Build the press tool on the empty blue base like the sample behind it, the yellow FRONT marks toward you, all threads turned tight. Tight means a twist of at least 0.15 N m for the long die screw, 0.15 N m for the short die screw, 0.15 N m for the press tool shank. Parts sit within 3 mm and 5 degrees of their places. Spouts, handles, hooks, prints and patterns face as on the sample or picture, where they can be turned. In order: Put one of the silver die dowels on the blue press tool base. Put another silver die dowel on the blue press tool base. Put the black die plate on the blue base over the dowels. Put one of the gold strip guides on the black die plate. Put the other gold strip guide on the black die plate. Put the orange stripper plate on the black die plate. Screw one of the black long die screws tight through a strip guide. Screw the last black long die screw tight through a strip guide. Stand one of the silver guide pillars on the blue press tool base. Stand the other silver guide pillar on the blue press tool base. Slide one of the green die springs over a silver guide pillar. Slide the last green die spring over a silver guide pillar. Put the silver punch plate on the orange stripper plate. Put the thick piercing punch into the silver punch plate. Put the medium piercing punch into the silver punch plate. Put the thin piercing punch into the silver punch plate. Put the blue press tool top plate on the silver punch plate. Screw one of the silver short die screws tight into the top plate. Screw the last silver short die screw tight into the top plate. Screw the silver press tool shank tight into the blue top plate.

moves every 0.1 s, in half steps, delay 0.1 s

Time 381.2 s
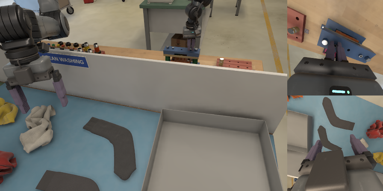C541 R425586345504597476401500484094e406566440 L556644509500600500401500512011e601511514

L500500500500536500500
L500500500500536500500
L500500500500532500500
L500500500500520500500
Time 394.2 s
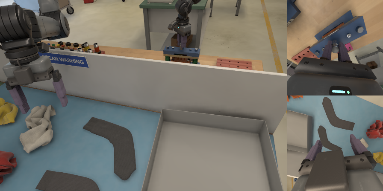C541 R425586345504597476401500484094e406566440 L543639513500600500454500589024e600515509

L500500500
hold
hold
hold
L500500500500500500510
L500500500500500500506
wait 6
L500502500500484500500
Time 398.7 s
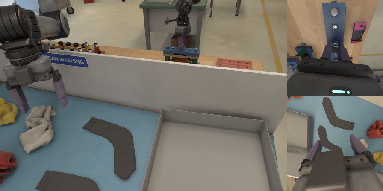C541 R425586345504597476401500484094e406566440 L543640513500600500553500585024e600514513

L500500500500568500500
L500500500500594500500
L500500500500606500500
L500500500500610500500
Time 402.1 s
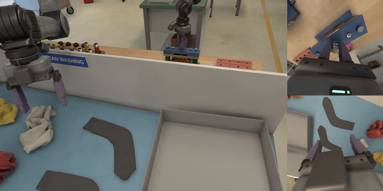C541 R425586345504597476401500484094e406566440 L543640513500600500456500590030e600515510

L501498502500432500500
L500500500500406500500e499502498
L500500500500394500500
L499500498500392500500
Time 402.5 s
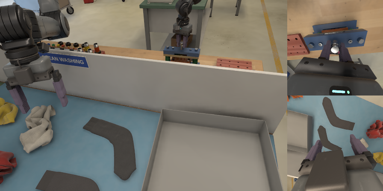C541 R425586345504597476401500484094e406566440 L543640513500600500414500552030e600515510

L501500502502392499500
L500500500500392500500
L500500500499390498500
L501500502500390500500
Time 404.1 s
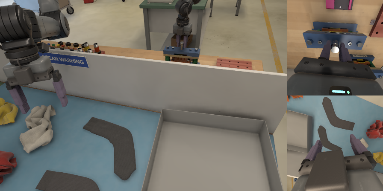C541 R425586345504597476401500484094e406566440 L544640513500600500593500463030e600514513

L500500500500392500500e502500496
L500500500500392500500
L499500498500392500500
L500500503500396500470
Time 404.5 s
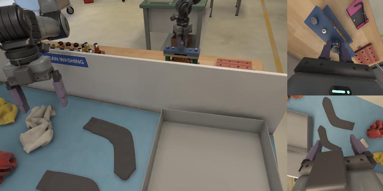C541 R425586345504597476401500484094e406567440 L544640513500600500590500543030e600515513

L500500500500420500500
L500500500500450500500
L500500500500476500500
L500500500
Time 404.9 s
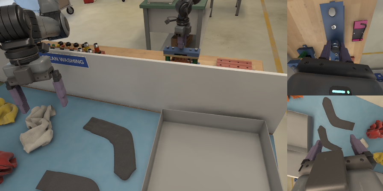C541 R425586345504597476401500484094e406567440 L544640513500600500557500582025e600514514

hold
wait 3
L500500500500516500500
L500500500500538500500
L500500500500568500500
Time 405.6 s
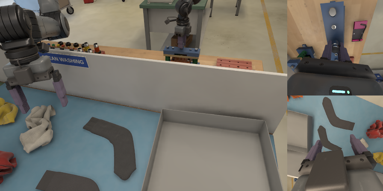C541 R425586345504597476401500484094e406567440 L544640513500600500560500580024e600514514

L500500500500594500500
L500500500500606500500
L500500500501608502500
L500500500501608502500
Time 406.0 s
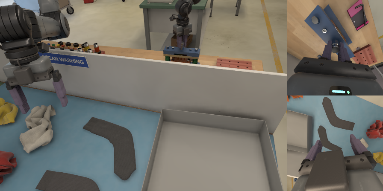C541 R425586345504597476401500484094e406567440 L544640513500600500596500528024e600515514

L500500500500608500500e501500492
L500500500500610500500
L500500500500610500500
L500500500500608500500
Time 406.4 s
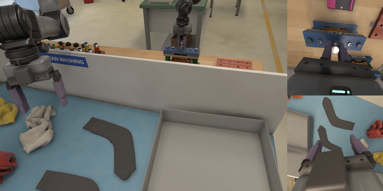C541 R425586345504597476401500484094e406566440 L544640513500600500586500448024e600515512

L500500500502608499500
L500500500502608499500
L500500500500608500500
L500500500500608500500
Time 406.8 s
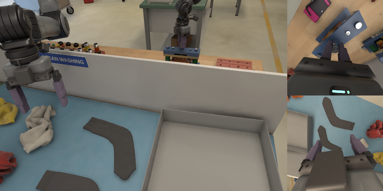C541 R425586345504597476401500484094e406566440 L544640513500600500520500402024e600515512

L500500500502610499500
L500500500502608499500e501502489
L500500500500608500500
L500500500500608500500
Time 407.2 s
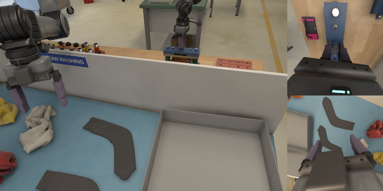C541 R425586345504597476401500484094e406566440 L544640513500600500442500419024e600515511

L500500500500608500500
L500500500500610500500
L500500500500610500500
L500500500500608500500
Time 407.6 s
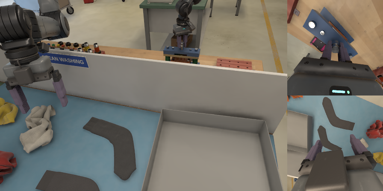C541 R425586345504597476401500484094e406566440 L544640513500600500401500488024e600515511

L500500500500608500500
L500500500500608500500
L500500500500604500510e500502490
L500500500500578500506
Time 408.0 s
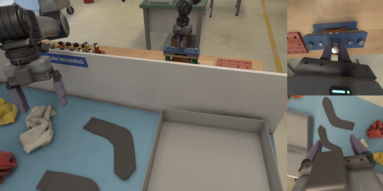C541 R425586345504597476401500484094e406566440 L544640513500600500424500565024e600515510

L500500500500550500500
L500500500500524500500
hold
hold
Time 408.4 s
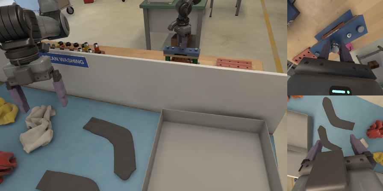C541 R425586345504597476401500484094e406566440 L544640513500600500457500590030e600515509

L500500500500500500500
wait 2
L500498500500484500500
L500498500500462500500
L500500500500432500500
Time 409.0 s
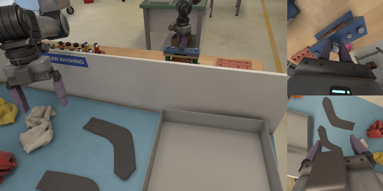C541 R425586345504597476401500484094e406566440 L544640513500600500449500586030e600515509

L500500500500404500500
L500500500500392500500
L500500500500392500500
L500500500499392498500
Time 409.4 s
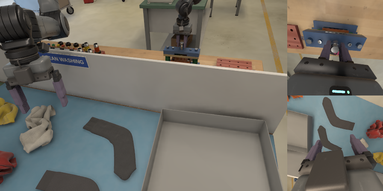C541 R425586345504597476401500484094e406566440 L543640513500600500405500532030e600515510

L500500500499390498500
L498500501500390500500
L502500499500390500500e500500497
L502500499500390500500
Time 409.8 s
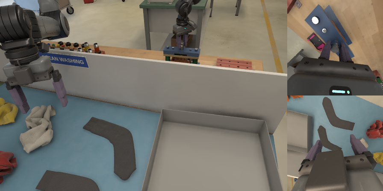C541 R425586345504597476401500484094e406566440 L543640513500600500413500451030e600515511

L499500498500392500500
L498500501500392500500
L501500502500390500500
L502500499500390500500
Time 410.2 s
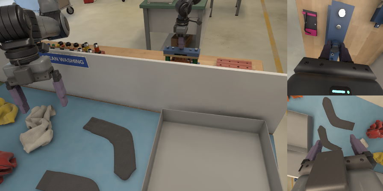C541 R425586345504597476401500484094e406566440 L543640513500600500477500403030e600515512

L500500500500390500500
L498500501500390500500
L500500500500390500500
L502500499500392500500
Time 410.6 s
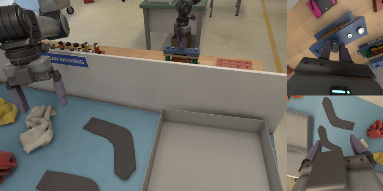C541 R425586345504597476401500484094e406566440 L543640513500600500557500418030e600515513

L500500500500392500500e500500497
L500500500500390500500
L500500500500390500500
L501500502500390500500
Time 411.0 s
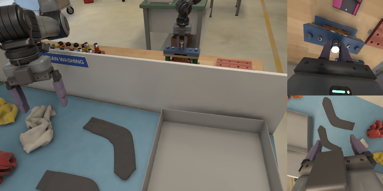C541 R425586345504597476401500484094e406566440 L543640513500600500599500487030e600515513

L500500500500392500500
L500500500500392500500
L500500500500396500470
L500500500500420500500
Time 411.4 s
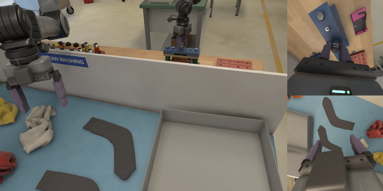C541 R425586345504597476401500484094e406566440 L544640513500600500577500564030e600514514

L500500500500448500500
L500500500500476500500
hold
hold
